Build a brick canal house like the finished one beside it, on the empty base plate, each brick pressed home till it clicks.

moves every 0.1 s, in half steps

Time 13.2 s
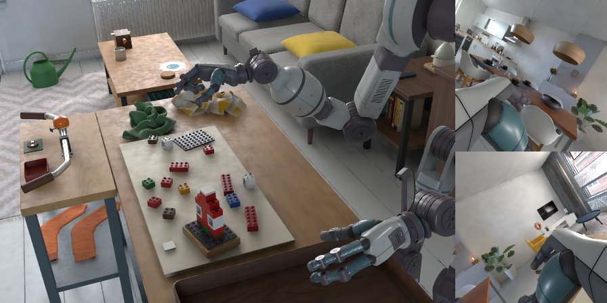C531 R463672616441534426419479555035t522520653i521596655m508554593e603731670 L539686453410539518528522593119t521513652i530370654m506370654e696722494

hold
hold
hold
R500500500
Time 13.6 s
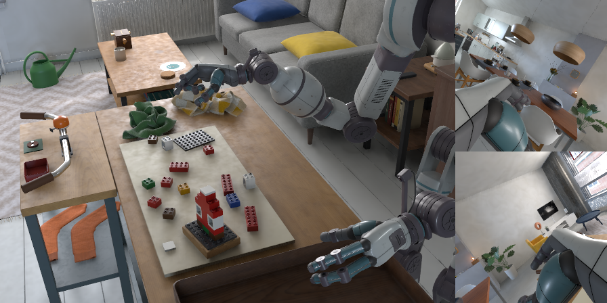C531 R463672616441534427419479555035t522520653i521596655m508554593e603731670 L539686452410539518528522593119t521513652i530370654m506370654e696722493

R498500491500498500500
R492502478499496498500e485494507
R485504463500492497500e474490513
R481508451500488497500e464484519
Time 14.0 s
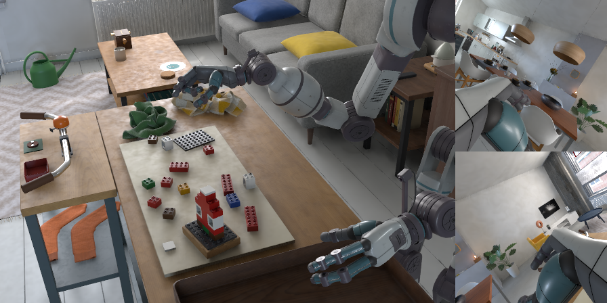C531 R461673612444534425417480553035t522520653i521596655m508554593e601730671 L539686452410539518528522593119t521513652i530370654m506370654e696722493

R478510438499486496500e455480524
R477518426499484493500e447474530
R476522416502482493500e437468533
R475530415505482491500e432462537
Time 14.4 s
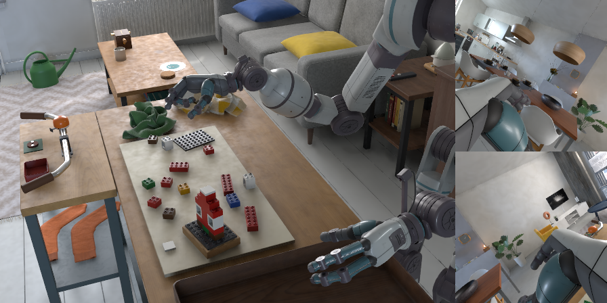C531 R457676597454537419411483543035t522520653i521596655m508554593e590725677 L539686452410539518528522593119t521513652i530370654m506370654e696722493

R475542415506482488500e429456539
R476548419507482487500e427448541
R478556428509484485500e429444542
R479562440511486486500e429440542
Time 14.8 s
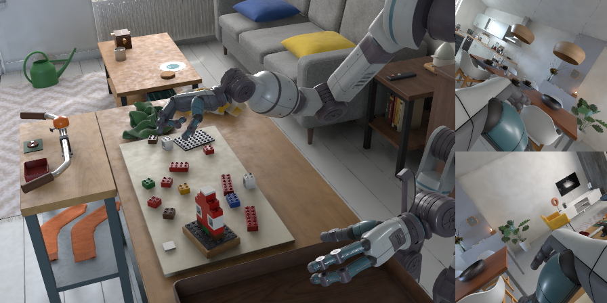C531 R453684582465543417406489533035t522520653i521596655m508554593e576715684 L539686452410539518528522593119t521513652i530370654m506370654e696722493

R481570454511488486500e433438541
R480572469513492484500e437438540
R479570484514494486500e443438538
R479566496513496487500e450440533
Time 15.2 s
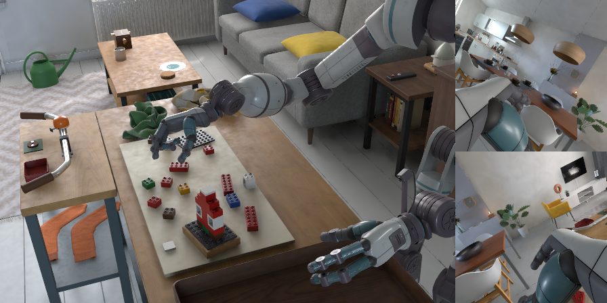C531 R449701573477554419403497525035t522520653i521596655m508554593e564704692 L539687452410539518528522593119t521513652i530370654m506370654e696722493

R479560506514498489500e457442530
R481556515512500490500e465448526
R483546517511500491500e471458521
R487536516508500494500e480468516
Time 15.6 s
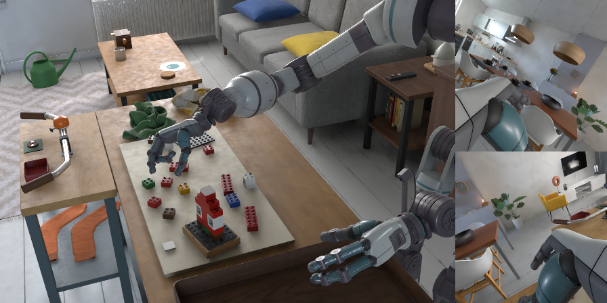C531 R445713576482562424403502525035t522520653i521596655m508554593e557694697 L539686452410539518528522593119t521513652i530370654m506370654e696722493

R492522512505502496500e486478511
R495510507504502499500e492486506
R500506503e496496501
hold
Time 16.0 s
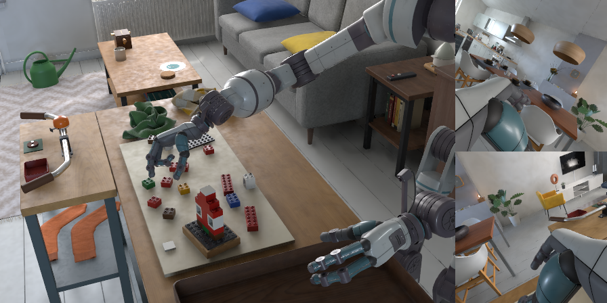C531 R444716578482564426403503526035t522520653i521596655m508554593e555691698 L539686452410539518528522593119t521513652i530370654m506370654e696722493

hold
hold
R500514500
R500534500
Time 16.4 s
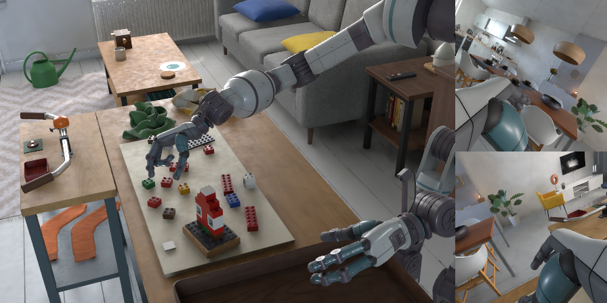C531 R444718578482565426403503526035t522520653i521596655m508554593e555691698 L539686452410539518528522593119t521513652i530370654m506370654e696722493

R502560499
R500574500
R502580499499500498500
R500570500e514522486
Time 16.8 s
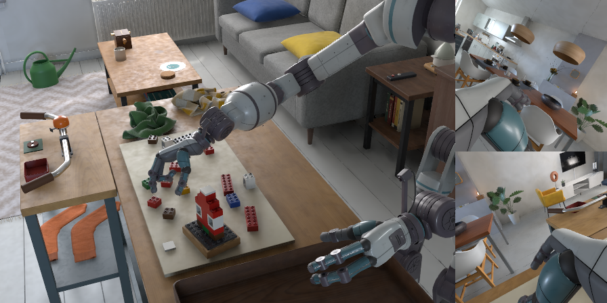C531 R444732577483564425403504525035t522520653i521596655m508554593e559697695 L539686452410539518528522593119t521513652i530370654m506370654e696722493

R500552500
R501534502
R503520500
hold
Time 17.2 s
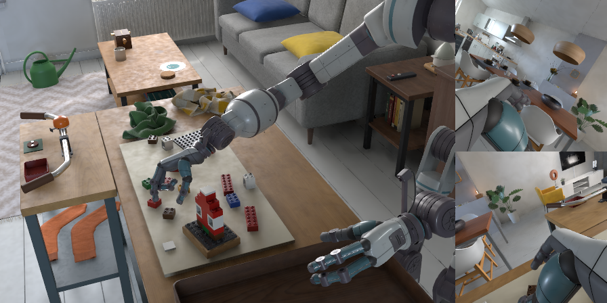C531 R444738577483564425403504525035t522520653i521596655m508554593e560699694 L539686452410539518528522593119t521513652i530370654m506370654e696722493

hold
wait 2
R500504497
R501510494
R502518493
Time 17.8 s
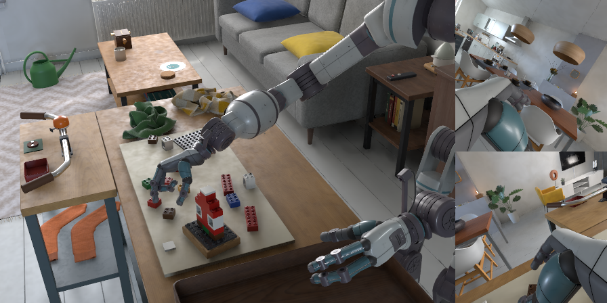C531 R444739577483564425403504525035t522520653i521596655m508554593e560700693 L539686452410539518528522593119t521513652i530370654m506370654e696722493

R501524494
R502530496
R500532497
R500528500501498502500
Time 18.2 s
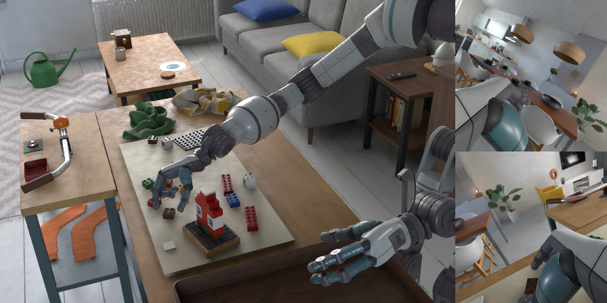C531 R444744576483564425403504525035t522520653i521596655m508554593e562703690 L539686452410539518528522593119t521513652i530370654m506370654e696722493

R500524500
R500518500
R502512499
R500504500
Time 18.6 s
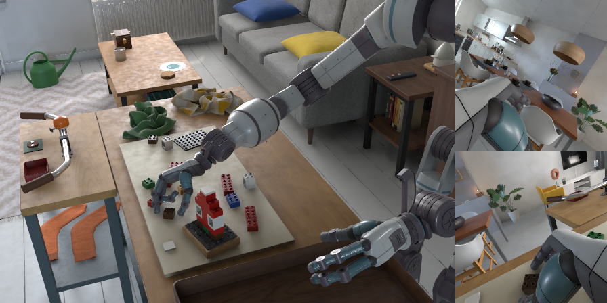C531 R444748576483564425403503524035t522520653i521596655m508554593e562704689 L539686452410539518528522593119t521513652i530370654m506370654e696722493

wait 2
Rt500503500i500498500
Rt500506500i501495500
hold
Rt499505500i500495500
Rt500504500i500495500
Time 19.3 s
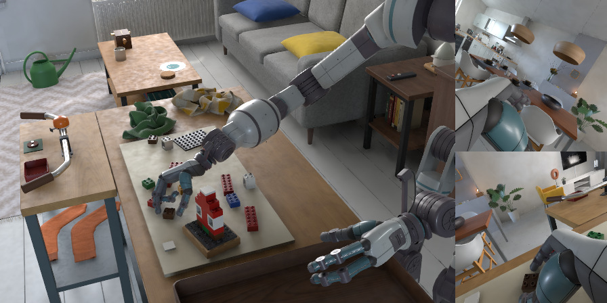C531 R444748576483564425403503525027t522525653i522592655m508554593e562704689 L539686452410539518528522593119t521513652i530370654m506370654e696722493

Rt500504500i500495500
Rt500504500i500495500
Rt500504500i500495500
Rt500505500i501495500
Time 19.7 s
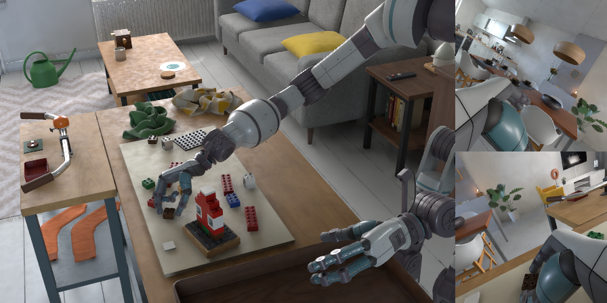C531 R444748576483564425403503525020t521530654i522586655m508554593e562704689 L539686452410539518528522593119t521513652i530370654m506370654e696722493

Rt500505500i501495500
Rt500505500i501495500
Rt500501500i500498500
Rt500504499i500496499m500500499
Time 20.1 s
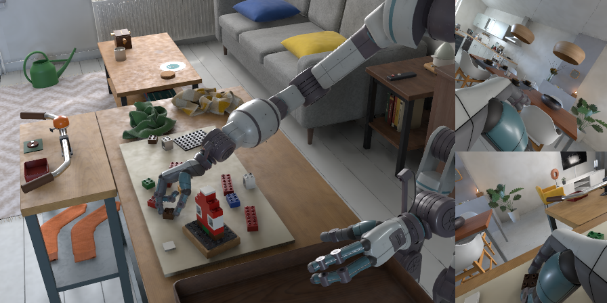C531 R444748576483564425403503525015t522533654i523583655m508554593e562704689 L539686452410539518528522593119t521513652i530370654m506370654e696722493

Rt501508498i501492498m500500496
Rt501512497i502489497
Rm500500496
Rt500512497i501488497m500500496
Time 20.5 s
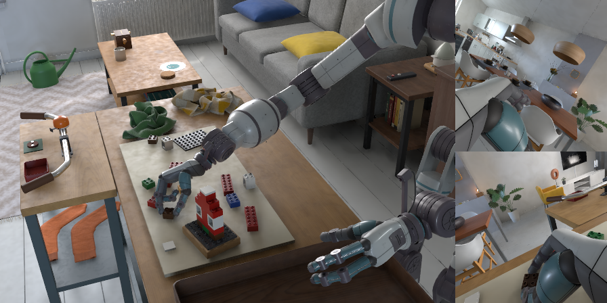C531 R444748576483564425403503525013t522534653i524581655m508554588e562704689 L539686452410539518528522593119t521513652i530370654m506370654e696722493

Rm500500496
Rt501512497m500500496
Rm500500496
R500492500
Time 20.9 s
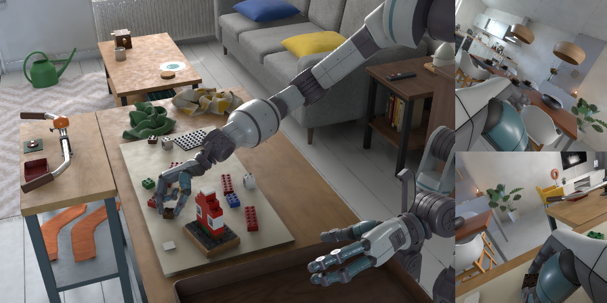C531 R444748576483564425403503525013t521535653i523581655m509554583e562704689 L539686452410539518528522593119t521513652i530370654m506370654e696722493

R500478503m500500496
R500462513
R502450532500502500500e494466541
R502456560500506500500m500501498e507468553
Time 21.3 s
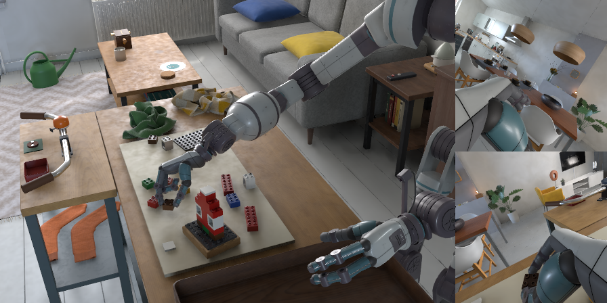C531 R444742579483565426403503525013t521535653i523581655m509554580e562701693 L539686452410539518528522593119t521513652i530370654m506370654e696722493

R505470586500514500500e532484556
R510492605500522497500e554502551
R511496609500526500500e565510545
R510498611500526500500
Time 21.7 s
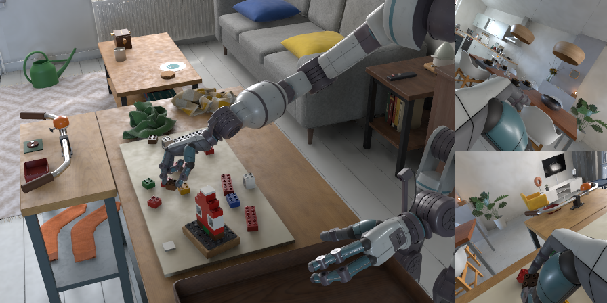C531 R446738601472565429408503540013t521535653i523581655m509555579e571699704 L539686452410539518528522593119t521513652i530370654m506370654e696722493

R510502611500528500500
R508500609500528500500
R510502611500528500500e566516524
R510500611500528500500e562512522
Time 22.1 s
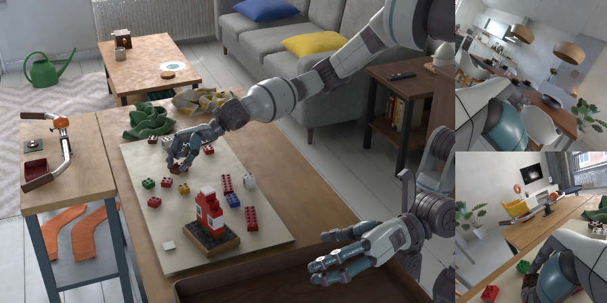C531 R448737623459564435417503556013t521535653i523581655m509555579e584702710 L539686452410539518528522593119t521513652i530370654m506370654e696722493

R510500611500528500500e559514519
R508500609501528502500e558516512
R510504611503528500500e556514509
R507496607501528502500e551514505
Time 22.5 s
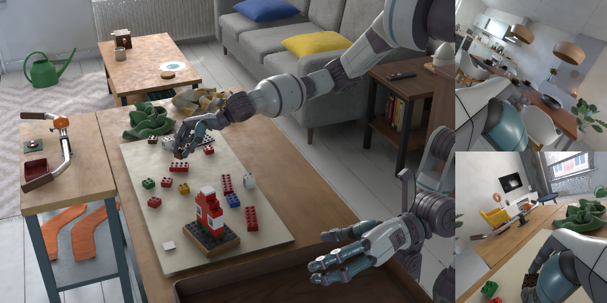C531 R449737645448564444429503570013t521535653i523581655m509555579e596704714 L539686452410539518528522593119t521514652i530370654m506370654e696722493

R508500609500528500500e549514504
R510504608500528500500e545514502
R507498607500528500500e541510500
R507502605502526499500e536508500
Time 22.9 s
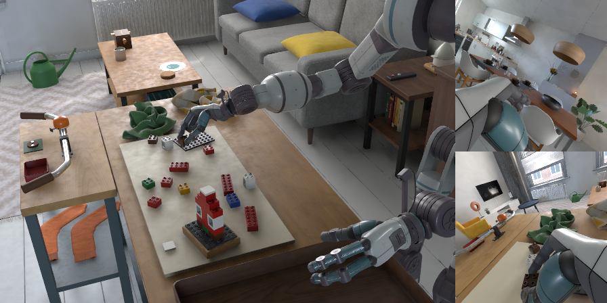C531 R451737664439564453441503581013t521535653i523581655m509555579e605706715 L539686452410539518528522593119t521514652i530370654m506370654e696722493

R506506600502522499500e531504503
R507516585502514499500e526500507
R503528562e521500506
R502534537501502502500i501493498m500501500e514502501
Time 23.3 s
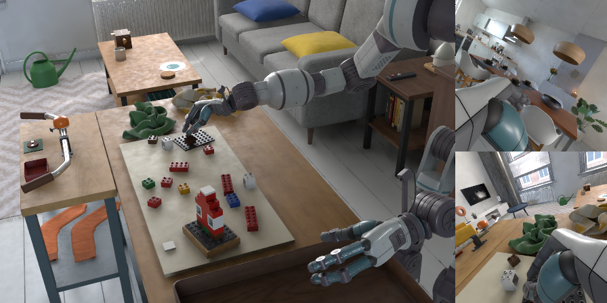C531 R452740683435565460450503587000t523545651i525571652m509555579e610706716 L539686452410539518528522593119t521514652i530370654m506370654e696722493

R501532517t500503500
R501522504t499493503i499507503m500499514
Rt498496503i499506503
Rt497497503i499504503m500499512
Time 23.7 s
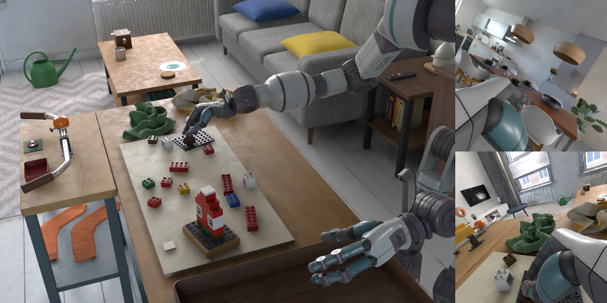C531 R452743684434564460450503587000t525546652i524576655m509554591e612706715 L539686452410539518528522593119t521514652i530370654m506370654e696722493

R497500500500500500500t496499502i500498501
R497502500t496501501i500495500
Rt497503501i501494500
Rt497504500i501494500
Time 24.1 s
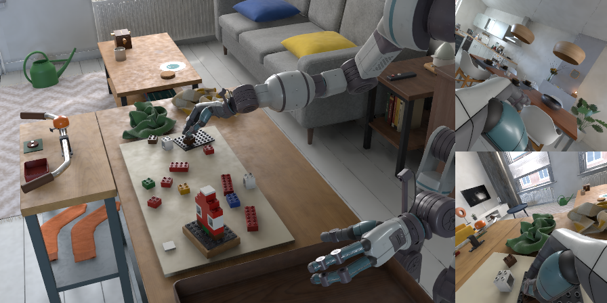C531 R452743684434564460450503587000t524547654i524571655m509554593e612706716 L539686452410539518528522593119t521514652i530370654m506370654e696722493

Rt497505500i501494500
Rt497503499i500497499
R500504500i500498499
R500496500t497493500i499508500
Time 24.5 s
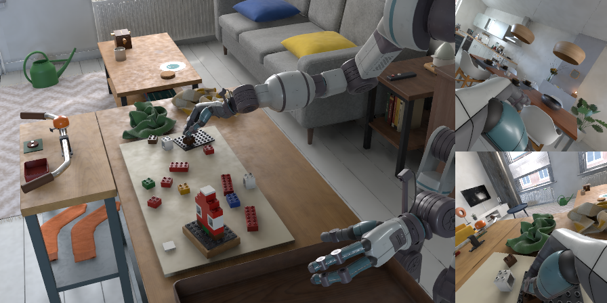C531 R452743684434564460450503587000t524549654i525568655m509554593e612706715 L539686452410539518528522593119t521514652i530370654m506370654e696722493

R500488500500498500500t497479500i497521500
R499482498500490500500t498472500i497527500 L500498500
R502482499500482500500t500477499i498522499
R506488498500472500500e492432563
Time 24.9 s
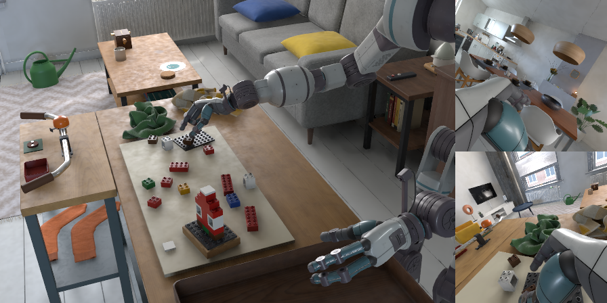C531 R452740684438564455443503582032t522522654i522594655m509554593e611702720 L539686452410539518528522593119t521514652i530370654m506370654e696722493

R507494497499468498500
R507498497499466498500
R506500495499468498500
R505502496500474500500
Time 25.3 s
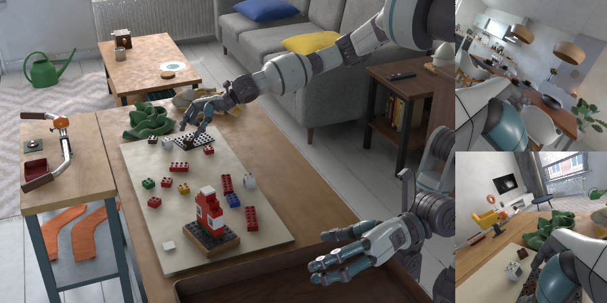C531 R454740682450565442426503568035t522520653i522597654m509554593e609686733 L539686452410539518528522593119t521514652i530370654m506370654e696722493

R502502499500484500500
R500502500500492500500
hold
hold
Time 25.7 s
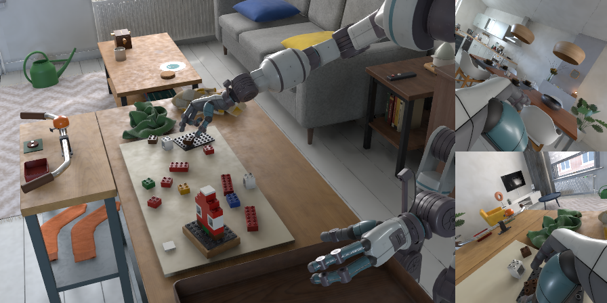C531 R454740682453565440423503564035t522520653i522597654m509554593e606680736 L539686452410539518528522593119t521514652i530370654m506370654e696722493

hold
hold
R494504499500484500500
R489508499500468500500
R484510500500460500500
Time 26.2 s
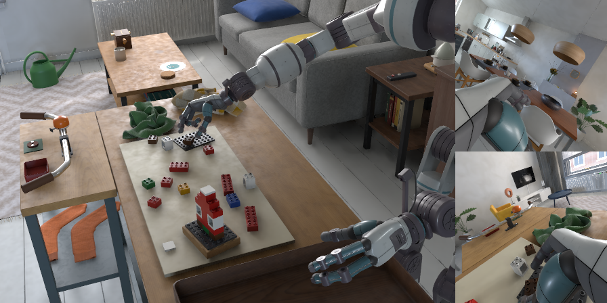C531 R454741682462565434415503552035t522520653i522597654m509554593e600671740 L539686452410539518528522593119t521514652i530370654m506370654e696722493

R486516499500464500500
R490518498500476500500
R496520498500486500500
R500518500
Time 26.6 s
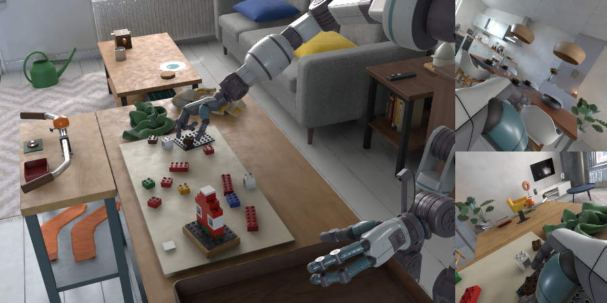C531 R452744681472564429408503539035t522520653i522597654m509554593e585653742 L539686452410539518528522593119t521514652i530370654m506370654e696722493

R500516500
R500512500
R500508500
hold
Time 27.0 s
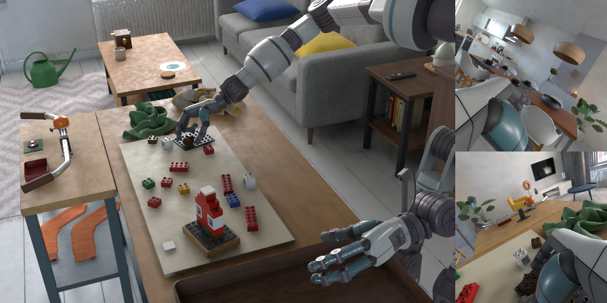C531 R453747681472564429408503538035t522520653i522597654m509554593e584654742 L539686452410539518528522593119t521514652i530370654m506370654e696722493

hold
hold
Rt500505500i500497500
Rt500506500i500496500
Ri500496500
